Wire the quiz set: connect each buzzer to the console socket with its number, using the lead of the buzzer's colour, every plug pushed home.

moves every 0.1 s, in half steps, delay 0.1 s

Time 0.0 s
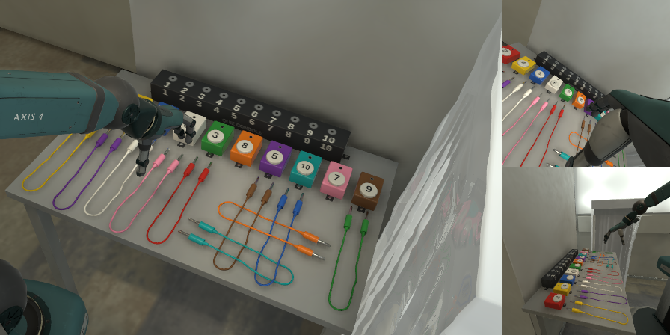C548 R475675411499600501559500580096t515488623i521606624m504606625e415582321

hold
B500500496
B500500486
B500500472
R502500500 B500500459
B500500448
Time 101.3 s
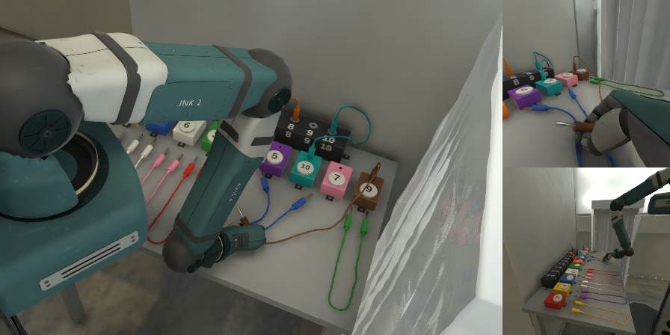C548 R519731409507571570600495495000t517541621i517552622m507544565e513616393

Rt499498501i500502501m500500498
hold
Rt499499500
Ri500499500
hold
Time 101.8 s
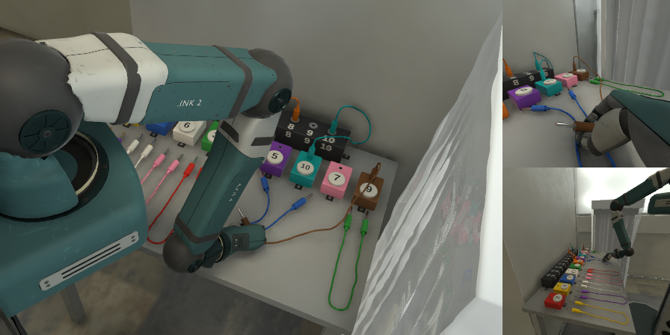C548 R519731409507571570600495495000t517541622i517555623m507545563e513616393

R500498500t499498501i499500500m500500501
R500496500t499493502i499505501m500498503
Rt499488503i499511502m500499507
Rt499488502i499511502m499499509
Rt499489501i499508501
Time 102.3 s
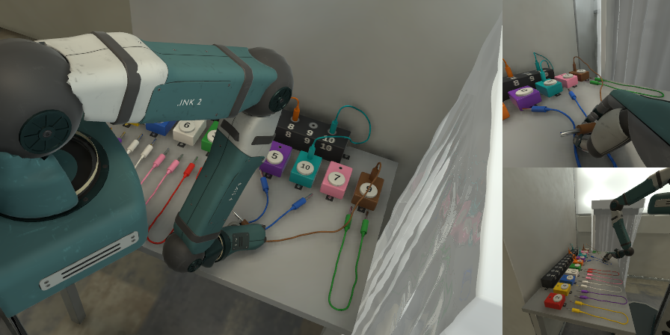C548 R519731409507571570600495495004t516534624i516562625m507543568e513616393

Rt498491500m500501505
R500494494500502500500t498492500
R497482484500504500500
R497472474500506500500t499499501
R496466468500508500500t500502500i500499500
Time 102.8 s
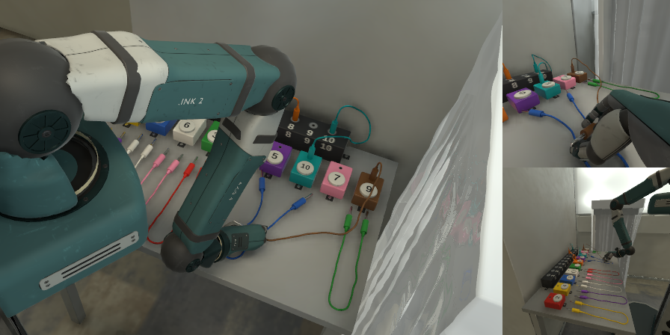C548 R519728407508571570600495493019t515522624i515568625m507544574e514615393

R497466470500508498500t501507499i501495499m500500499
R497470474500506498500t501511498i501491498m500500497
R497480482500504500500t501508498i501493498
Rt500504499i500497499m500500497
Rt500495501i499507501m499500502
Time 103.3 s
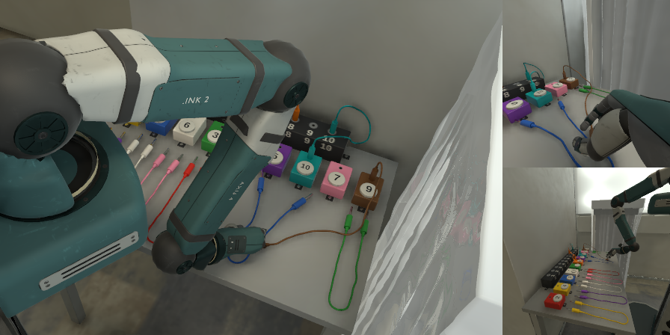C548 R518721400512571570599495488005t516532623i516560624m507544572e518610390

hold
hold
hold
R504496500488492493500t500500501
R508492500475482485500t500505500i500497500
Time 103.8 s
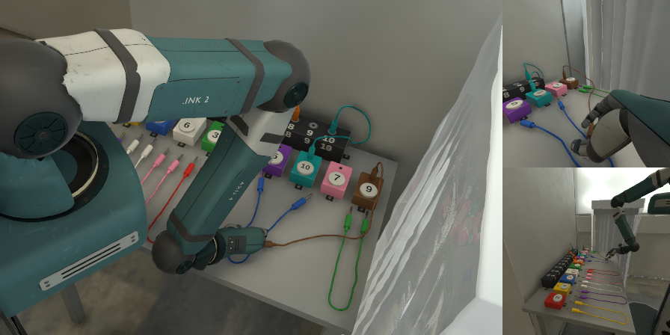C548 R518721400512571569599494489014t515527624i515567625m506544574e518610390

R506492502467476480500t500501500i500499500
R502494504461470478500t500506499i500496500
R498496506459466476500t500499500i500500501
R498496508459464476500
R498498506459464476500
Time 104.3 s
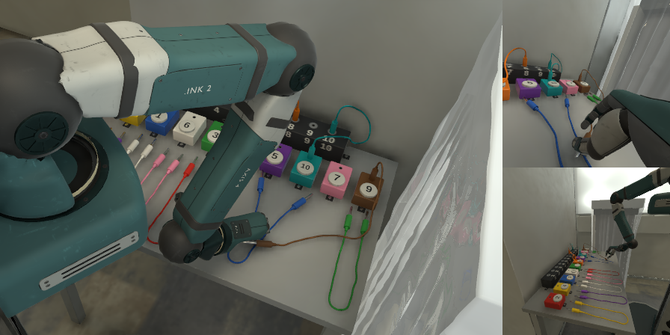C548 R519720400513588545595475520009t515530624i516565625m506544574e519604391

R500498506461464474500
R498498506461462474500t500499500
R496498508461460476500
R496500506461460476500
R496500504463460474500
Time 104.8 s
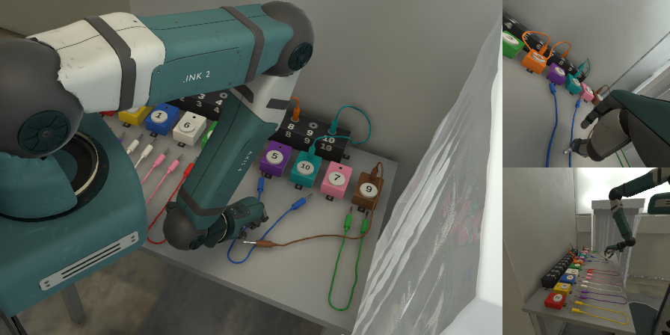C548 R519720401525595517573470562012t515528624i516566626m506544574e518598395

R496500504463460474500
R496500504463460474500
R496502504463460474500
R496502504463460474500
R500502502469466478500
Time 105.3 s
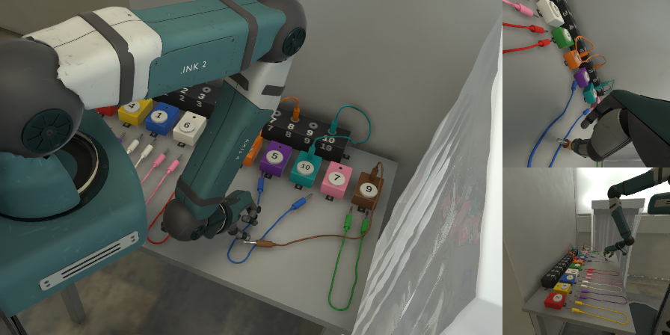C548 R519720401546589497537484591012t515528624i516566626m506544574e515596399

R502502500475474481500
R502502498485486489500
hold
R500500500500500500500
hold
R504502500
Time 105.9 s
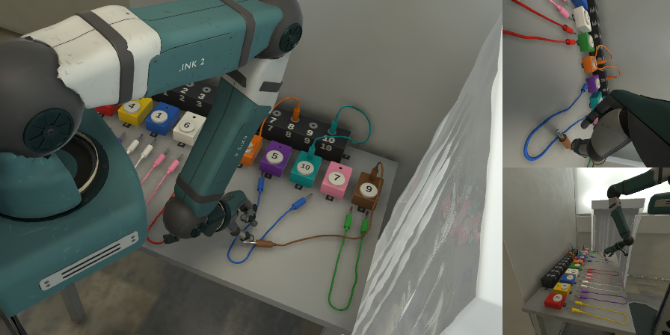C548 R520720401557582493520494598012t515528624i516566626m506544574e514595400

R516510497500504500500
R530522495500508500500
R534536494500508502500
R530542495500508502500
R518538497500504500500
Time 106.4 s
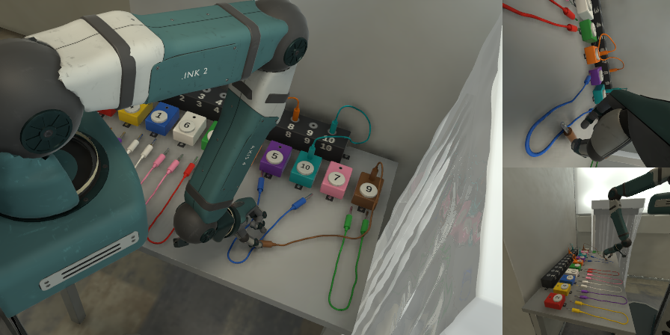C548 R526726400556582490526495597012t515528624i516566626m506544574e516598397

R506530498
R500516500
hold
hold
R504500502505512514500t502501500i500496499
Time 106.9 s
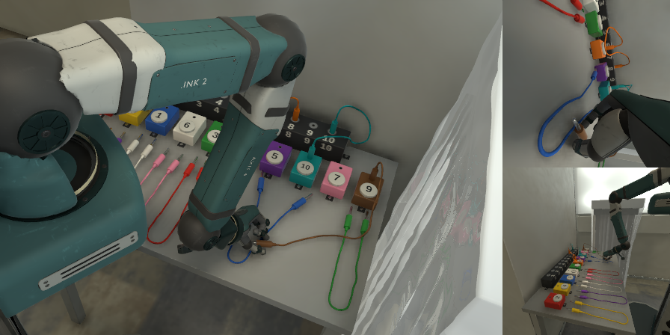C548 R527731399556582489527495596011t513529624i516566626m506544574e516604395

R506498502509524528500t502507499i501490498m500500498
R506496502514530531500t503513497i502485495m500500497
R504496502515532529500t504515496i502485495
R504498500517536529500t502506499i500494499m500500497
R506498498519538529500t502501500i500499500m500500497
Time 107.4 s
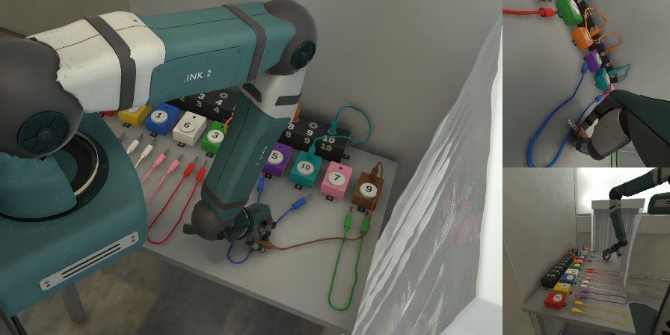C548 R528730399532594488550494587003t514533623i516558624m506544571e519597394

R506500498521540527500t501500500i500499500m500500497
R506500498523542525500i500499499m500500497
R506500496525544523500
R504500496527544521500t502502500i500498500
R504500494527544519500m500500501
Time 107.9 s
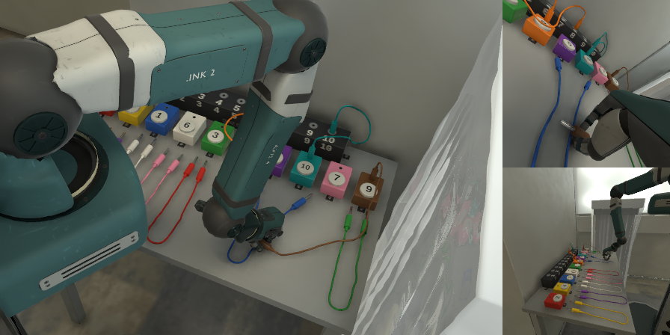C548 R528730399506600501581494559006t514532624i516560624m506544567e521594391

R502502492529544517500
R502502494531542512500t500502500
R502502494533540510500t500501500m500500501
R500502494532538506500i500498499m500499502
R498504492534536504500t502501500
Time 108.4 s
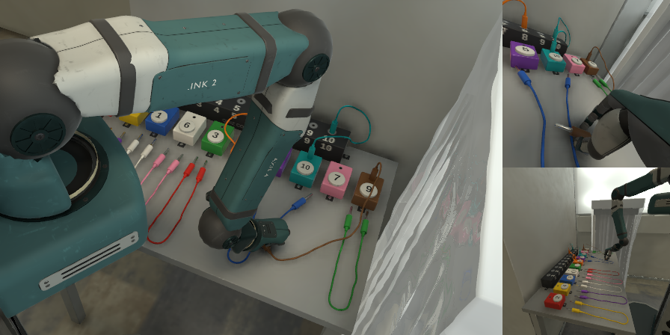C548 R528730399499596529598495522005t513532624i516560625m506544568e523597388

R500506492534534502500i500499500m500500502
R498506494534530500500t502500500m500500502
R498506494534526498500
R498506494534524496500m500500502
R498508494534522494500
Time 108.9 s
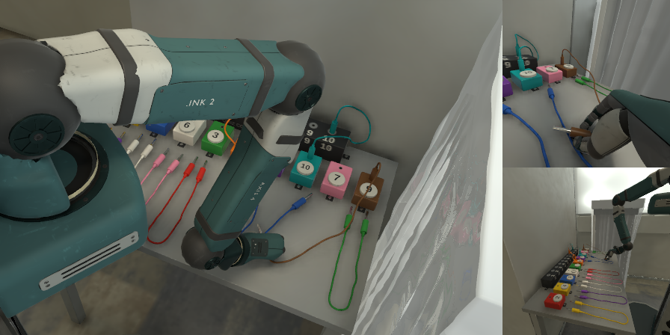C548 R528730398509582556599495491005t515533624i515561626m506543571e522607385

R498510496532518494500
R500508496520510495500
R502504498506504498500t499499501
Rm500500501
hold
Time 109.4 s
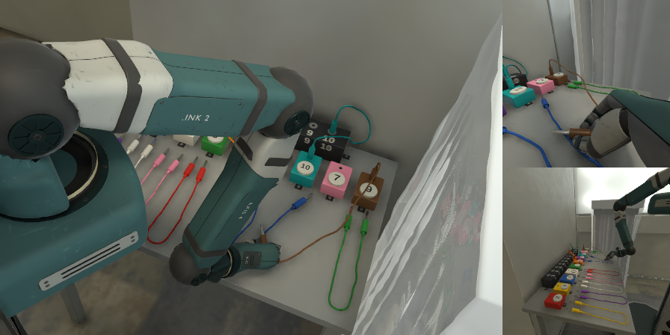C548 R528731398518570569598495479005t517533624i515561626m506543572e520616383

hold
hold
Rt498498500i500500499
Rt499497500i500502499m500500501
Ri500503500
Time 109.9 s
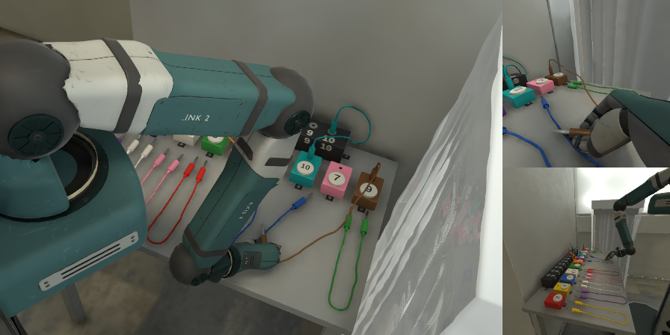C548 R528731398518570569598495479005t517533624i516561625m506543573e520616383

Rt498496500
Rt498496501i500502500
Rt497496501i499501500
R500504500t497495501
hold
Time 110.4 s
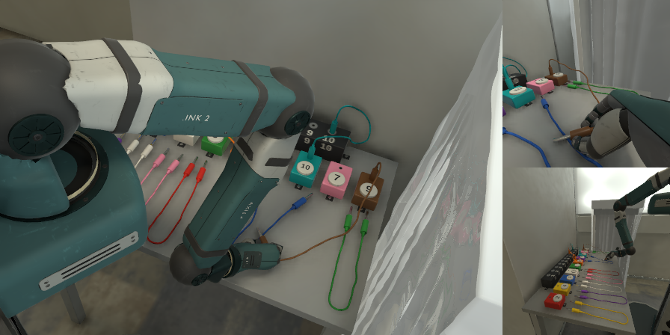C548 R528731398518570569598495479008t517532624i515565626m506543574e520616383

Rt496494501
hold
Rt496493501i500499499
Rt496494501
Rt498501501i500499500
Rt498498500
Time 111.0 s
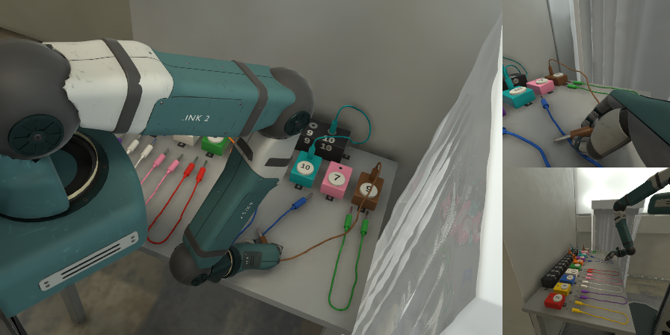C548 R528731398518570569598495479008t517532624i515564625m506543574e520616383

Rt499505499i501493499m500500499
Rt499511497i502485496m500500497
Rt500515495i503483494
Rm500500497
Ri502487495m500500497
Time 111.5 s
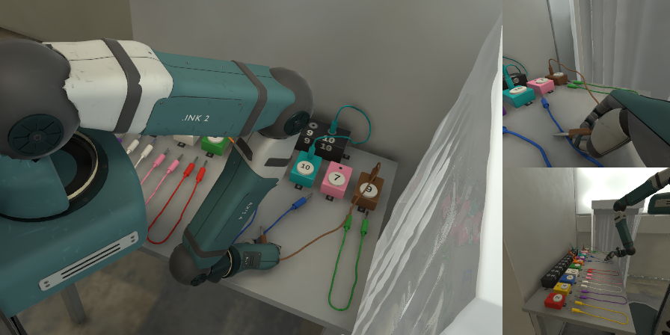C548 R528731398518570569598495479003t518534624i516560625m506544572e520617383

Rm500500497
Ri502487496m500500497
Rm500500497
hold
Rm500500497
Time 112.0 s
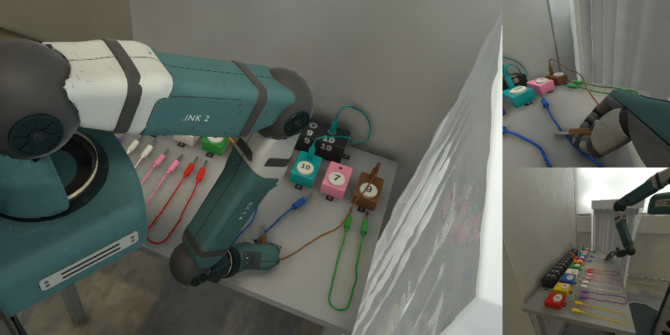C548 R528731398518570569598495479003t518534623i516559625m506544568e520617383

hold
hold
R502484500t499514496m500501498
R502462500
R502434504494494494500t499511497i501490497m500501498
R502412508485486489500t499506498i501495498
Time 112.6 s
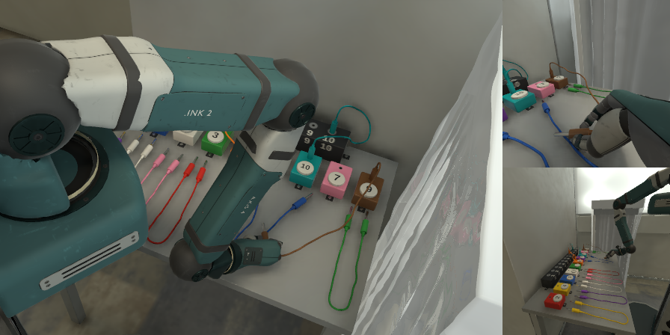C548 R528726398518571568598495480003t517534624i516560625m507545563e521613383

R509398526475476483500
R516394547467466478500t500508498i501492498
R524408571463458472500t500510497i501490497
R530428587462454470500t501511496i502489496
R531446593462454470500t500508497i501492497
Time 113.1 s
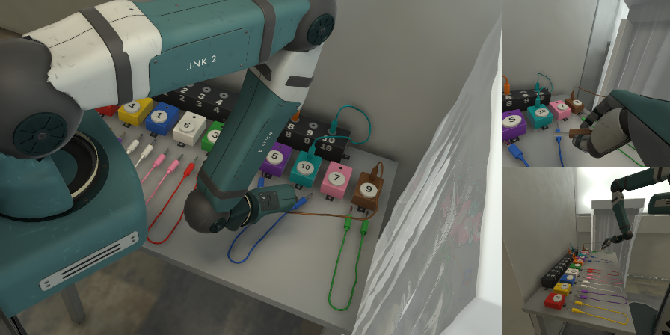C548 R532701409516584552596474513004t517534624i516560625m507545562e522585391

R531458595462454468500t500508498
R531464595464456466500t500509497i501491497
R529466591464458466500t501511497i502489497
R527468591464458466500t501513496i502488496
R529472593466458464500t501514495i502487495
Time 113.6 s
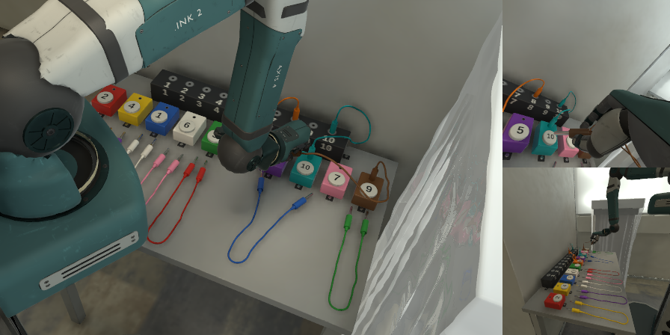C548 R541690433527592529569460560003t517534624i516560625m507545562e513566399

R529478593468460464500
R531482595468462462500t500514495
R533490600468462462500i502487496
R535496608470462461500
R538510610472466463500
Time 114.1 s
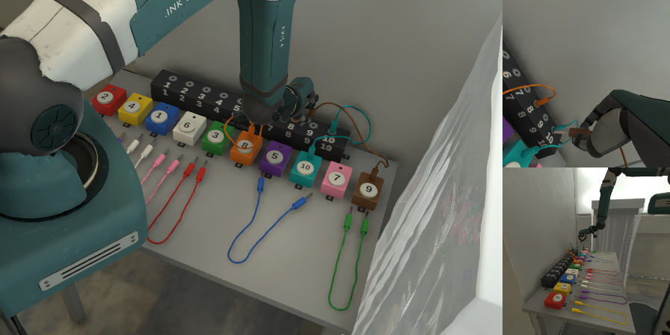C548 R551686458551584516527467590003t518535624i516560625m507545562e506563405

R537528606476470465500
R528548585483478475500
R517568555491488486500
R507568530498494494500
R501558512500498498500
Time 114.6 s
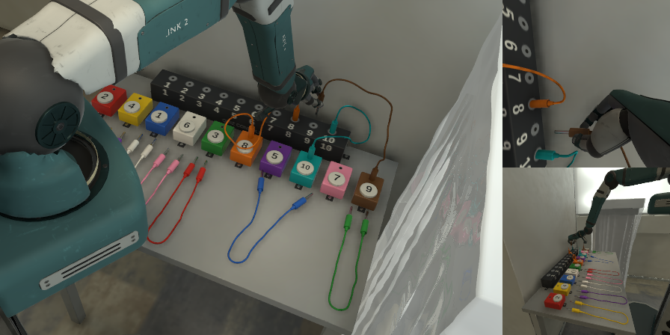C548 R560697480567573515501479598003t518535624i516560625m507545562e503581411

R498536502
R496516500
R498502500t499508498i501492498
Rt499505499i501495499
hold
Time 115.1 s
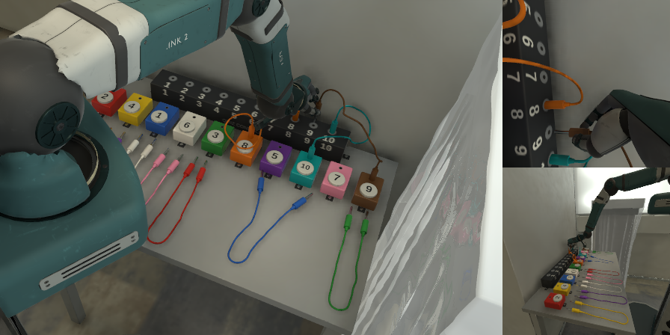C548 R560703481567573515500479598003t518535624i516560625m507545562e503591411

Rm500500501
Rt499507498i501493498
hold
R500504500496500502500
R500510498492500504500
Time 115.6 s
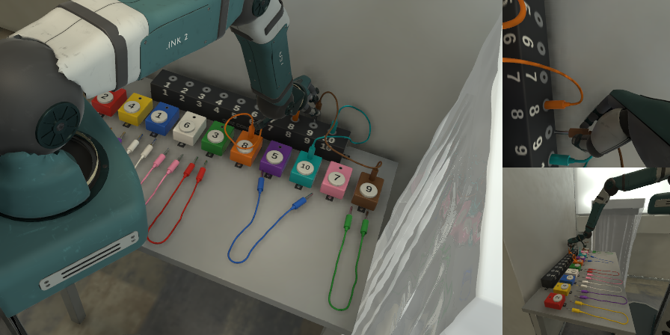C548 R560703481567573515501479598004t518534624i516560625m507545563e503591411

R500512498
R500510500
R500512500
R498512500
R500508500
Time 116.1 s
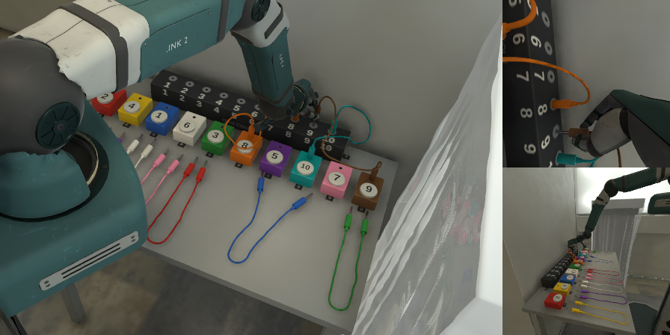C548 R560707481565575513501482598003t517534624i516560625m507545563e503592411

R500502502500500500500
R500500500
hold
hold
R500500500498498500500
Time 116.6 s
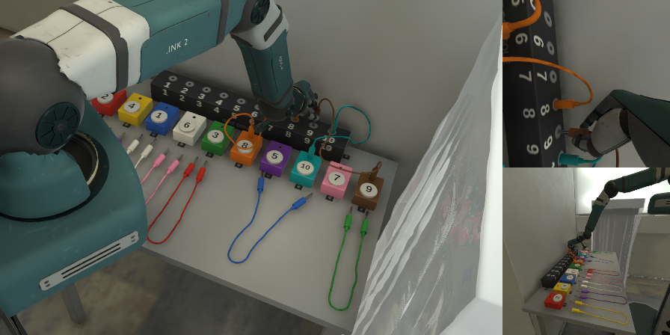C548 R560707481565575513501482598004t517534624i516560625m507545563e503594411

R498502502496498498500t500509497i501491497
R498508502t500510497i501490497
R500512500
R500514500498500500500
R500514500t501512496i502487495
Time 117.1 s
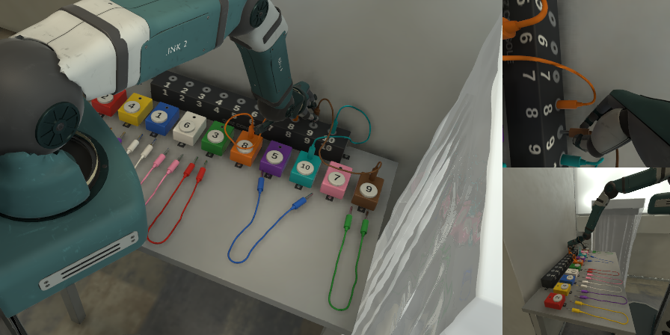C548 R560709481566574512499484599003t516535624i516560625m507545563e502595411

R500510500t503514495i503485494
R500508498500500500500t504517494i503482493
Rt504519493i503481493
Rt504521492i504479492
Rt504522491i504478491
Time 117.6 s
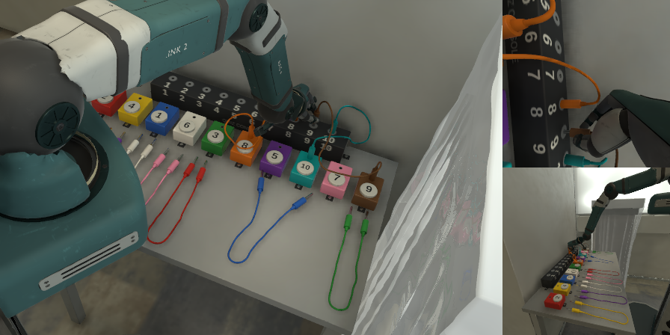C548 R560710481566574512499484599002t516535624i516559625m507545563e502596411

Rt503515495i502485495
Rt499503499i496495498
R498502498t499498500i496502500
Ri498502500
Rt500499500
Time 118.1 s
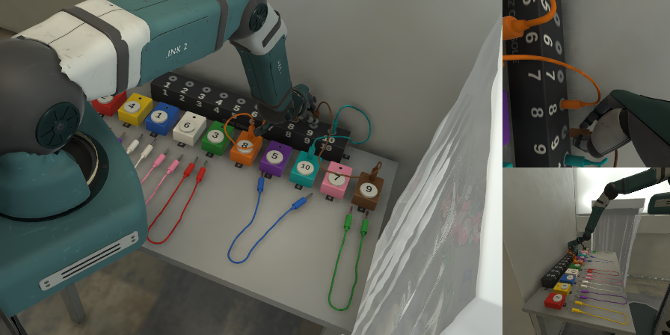C548 R560710481566574512499485599005t516534624i517561625m507545563e502596411

hold
R500496500498498498500
R500486500490494495500
R500478500484488493500
R500472500480486491500
R500476500482488491500
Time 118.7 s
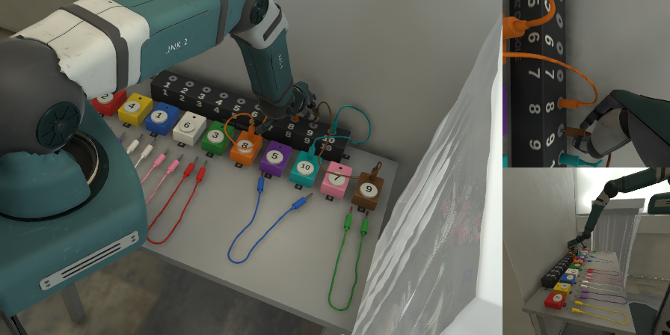C548 R560707481568573510494491599006t516533624i516562626m507545563e502593411

R500486500490492495500
Rt500499500m500498503
Rt499498500i499501500m500499503
Rm500499508
Rt499504500i500495500m499500509
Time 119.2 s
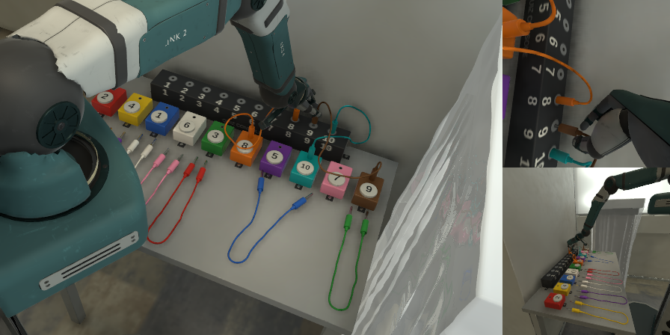C548 R560704481570571508488500599006t516532624i516562625m507543565e502589412

Rt500504500
Ri501494500
Rt500503500i501494500
Rt500503501i501494500
Ri500499499
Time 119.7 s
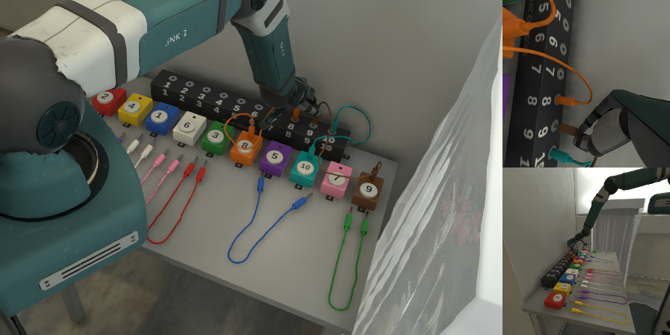C548 R560704481570571508488500599000t515536624i516557626m506543574e502589412

Rt500504500
Rt500504499i501493498
Rt501508497i502487497m501500498
Rt501512495i503482495m501500497
Rt501513495i503482494m500500497
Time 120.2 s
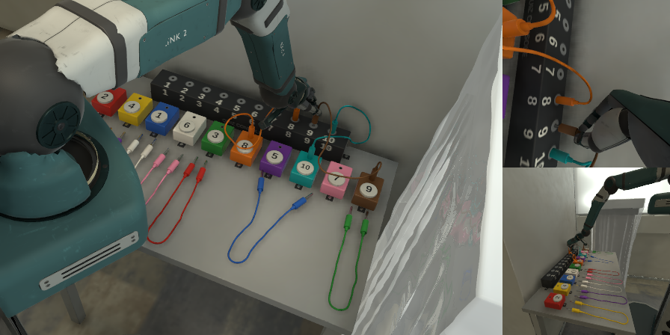C548 R560704481570571508488500599000t515538625i516556626m506543574e502589412

Rm500500497
R502504498m500500497
R502510498m500500497
R502518498m500500497
R502526498
